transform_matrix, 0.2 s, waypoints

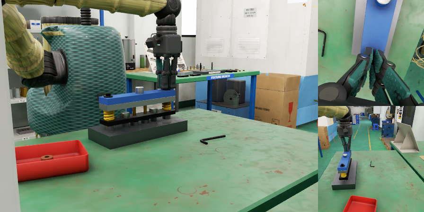R 575 32 998, 0 0 -100, -100 6 0, 6. Base. Camera 1378 -571 1125, -80 57 -19, 58 81 0
matrix: -0.056 -0.998 0.004 0.575 -0.998 0.056 0.001 0.032 -0.001 -0.004 -1.000 0.998; gripper: 0.006
base: 0.000 0.000 0.000

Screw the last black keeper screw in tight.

matrix: -0.511 -0.860 0.004 0.574 -0.860 0.511 0.000 0.033 -0.001 -0.003 -1.000 0.999; gripper: 0.000
